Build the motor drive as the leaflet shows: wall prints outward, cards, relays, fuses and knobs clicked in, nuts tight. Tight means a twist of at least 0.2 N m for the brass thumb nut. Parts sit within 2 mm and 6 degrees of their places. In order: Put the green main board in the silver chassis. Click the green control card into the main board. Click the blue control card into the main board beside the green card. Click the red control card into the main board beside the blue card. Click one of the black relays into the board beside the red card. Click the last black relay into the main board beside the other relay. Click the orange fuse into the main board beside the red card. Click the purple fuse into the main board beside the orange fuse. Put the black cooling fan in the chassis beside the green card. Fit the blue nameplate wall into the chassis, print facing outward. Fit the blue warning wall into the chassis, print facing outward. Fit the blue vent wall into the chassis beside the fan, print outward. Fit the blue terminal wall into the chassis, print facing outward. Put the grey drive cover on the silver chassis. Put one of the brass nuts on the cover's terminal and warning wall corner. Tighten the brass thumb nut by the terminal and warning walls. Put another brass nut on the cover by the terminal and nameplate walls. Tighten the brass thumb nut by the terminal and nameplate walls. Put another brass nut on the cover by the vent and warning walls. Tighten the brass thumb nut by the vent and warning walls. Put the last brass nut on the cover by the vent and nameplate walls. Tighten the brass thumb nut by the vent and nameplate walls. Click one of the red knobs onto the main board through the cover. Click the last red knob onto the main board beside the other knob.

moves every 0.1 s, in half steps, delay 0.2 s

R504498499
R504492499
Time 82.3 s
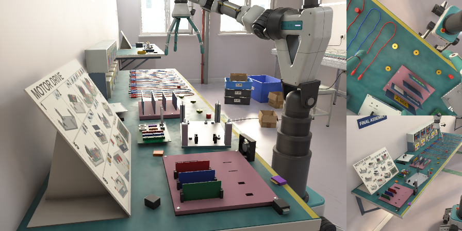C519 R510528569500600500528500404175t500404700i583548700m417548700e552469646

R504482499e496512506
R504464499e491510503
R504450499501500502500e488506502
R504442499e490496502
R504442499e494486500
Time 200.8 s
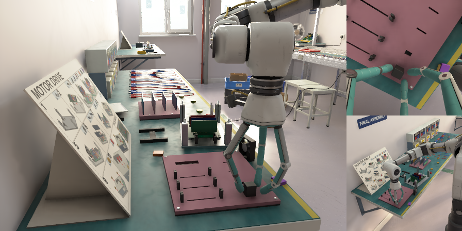C519 R545580375500600499599500514028t500467700i512507700m488507699e548500464

Rt500508500i494496499m507496499
Rt500509499i496497499m505497499
Ri494496497m507496498
Ri492494496m510494496
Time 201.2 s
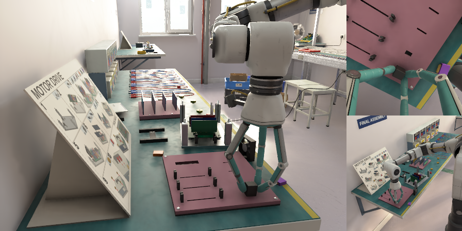C519 R544580375500600499599500514015t500472701i506504699m494504699e548500464

Ri491493496
Ri491493495m510493495
hold
Ri490494496m505497498
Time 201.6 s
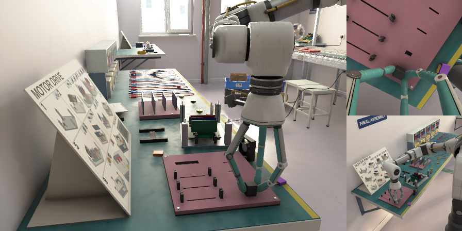C519 R544580375500600499599500514013t500472701i505503699m495503699e548500464

Ri498500499m502500499
Rt500504498i502502501m503499501
R502498499t500518494i486492493m515491493
Rt500531489i468480482m532481482
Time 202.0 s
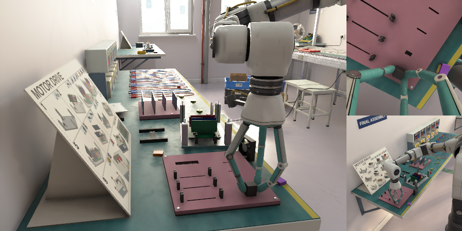C519 R544580375500600499599500514014t500472701i505503699m495503699e548500464

Rt500542483i456474471m543474469
R501498497
R499496498m542475471
R499492498
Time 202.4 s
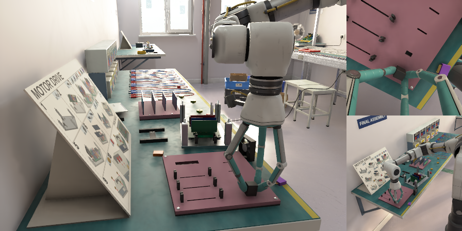C519 R544580375500600499599500514010t500475699i504503698m497503699e548500464

R499488498
R499486498
R499486498
R500488500
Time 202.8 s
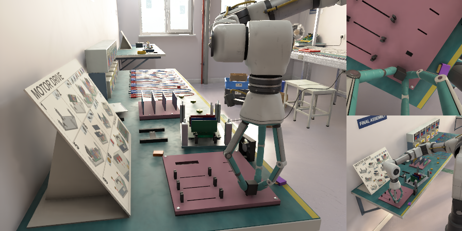C519 R544579375501600499599500514010t500476698i503504698m497504699e548500464

R502490499
R502494499
hold
hold
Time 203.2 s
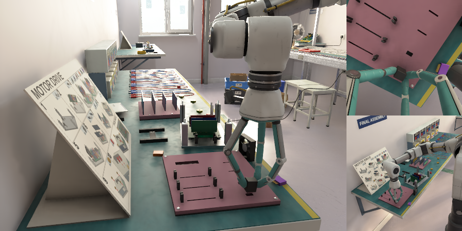C519 R544578375500600499599500514010t500476698i503504698m497504699e548499464

R502482499
R501466502
R499450513500502500500
R494446525
R489448540499504498500
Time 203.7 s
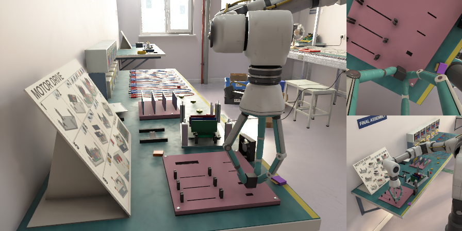C519 R543575375500600499599500514010t500476698i503504698m497504699e547498464

R486452550
R485456552501504497500
R486460554501504497500
R488468547503504497500
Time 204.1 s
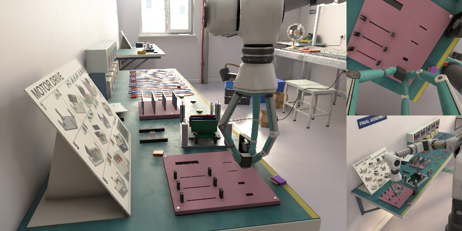C519 R541566382501600498599499512010t500476698i503504698m497504699e547494470

R489474538
R495484521
hold
R503496501
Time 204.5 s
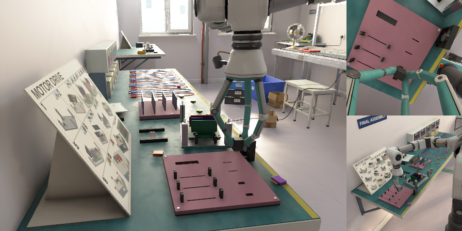C519 R539561390503600499599497510010t500476698i503504698m497504699e548491478

hold
hold
B500499500
B499493500
B497480501
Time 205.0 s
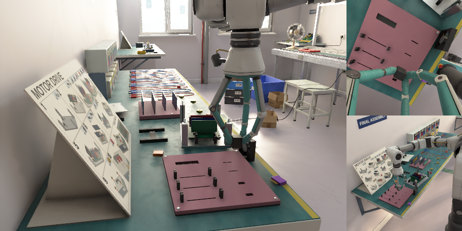C519 R539560391503600500599497510010t500476698i503504698m497504699e548490479

B496466502
B494454503
B493445503
R498500511497500499500 B493441503
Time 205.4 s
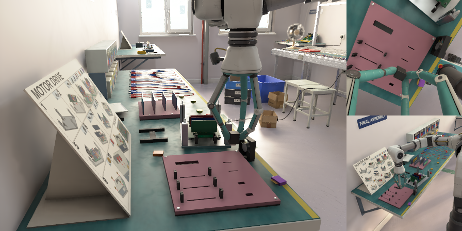C519 R538560399502600501599497511010t500476698i503504698m497504699e547490487

B493441503
B493444503
B493451502
R505496492 B494461501
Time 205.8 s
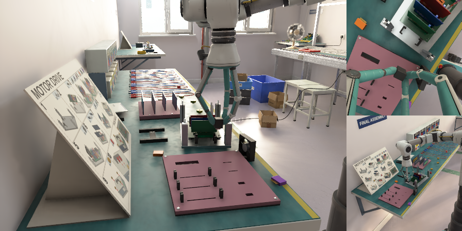C519 R533561426503600499599497512010t500476698i503504698m497504699e543490512

B496473501
B498486501
hold
hold
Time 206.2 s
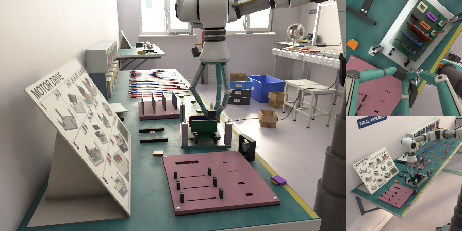C519 R531560441503600499599497512010t500476698i503504698m497504699e539490527

hold
hold
hold
hold
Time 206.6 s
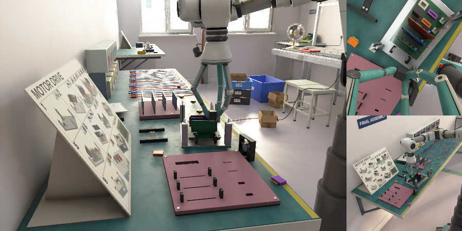C519 R532560438503600500599497512010t500476698i503504698m497504699e539490526

hold
hold
hold
R503498501
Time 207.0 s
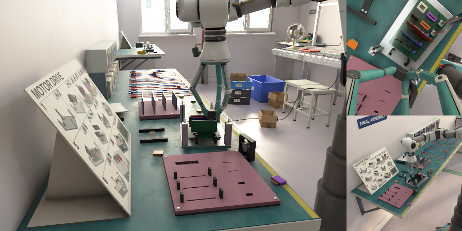C519 R531560440503600499599497512010t500476698i503504698m497504699e540490529

R499496513500502500500
R493494532
R483492559501504497500
R478490579503506497500
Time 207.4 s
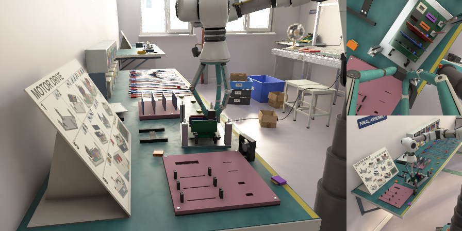C519 R531560441503600499599497512010t500476698i503504698m497504699e540490529

R476490590502508495500
R476490590500508496500
R476492586501508497500
R478494579503506497500
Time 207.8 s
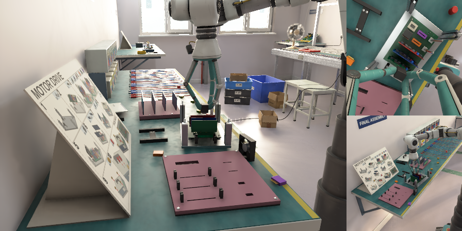C519 R527559455505600500600495508010t500476698i503504698m497504699e543488539

R479498572503506497500
R481504569503506497500
R482514566501506497500
R482528562501506497500
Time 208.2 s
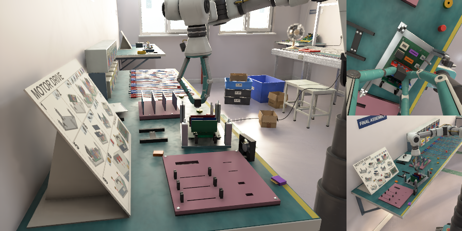C519 R523559469508600501600492504010t500476698i503504698m497504699e549486550

R489546545
R493558526
R500558511
R501546502
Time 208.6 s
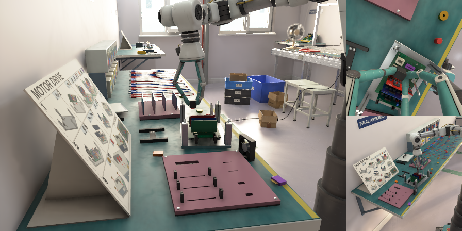C519 R520565479509600501600491501010t500476698i503504698m497504699e553486557

R502528499
R502512499501500502500
hold
hold
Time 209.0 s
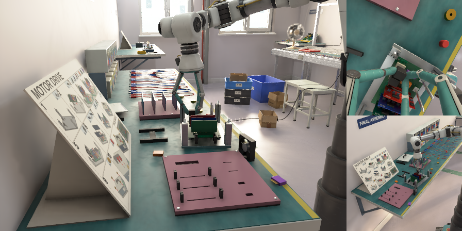C519 R519572480509600501600491501010t500476698i503504698m497504699e554489557

hold
R501500497
R501504497499500498500
R502508499
R504512499
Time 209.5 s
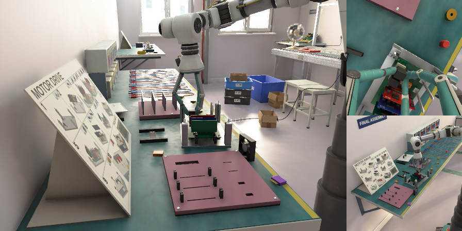C519 R519573480509600501600491501010t500476698i503504698m497504699e554489557

R504514499
R504514499
hold
R502510499
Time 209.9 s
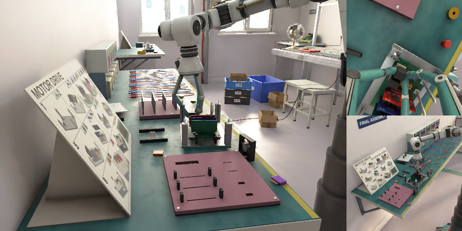C519 R519575480510600501600490501010t500476698i503504698m497504699e554490557

hold
hold
R503508501i459473472
hold
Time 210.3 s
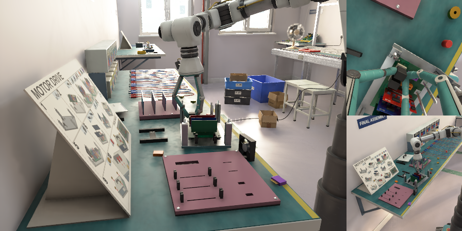C519 R519575479509600500600491501011t500477698i503505698m497505699e554491556

R503512503
R501518504
R502522506
R500526506
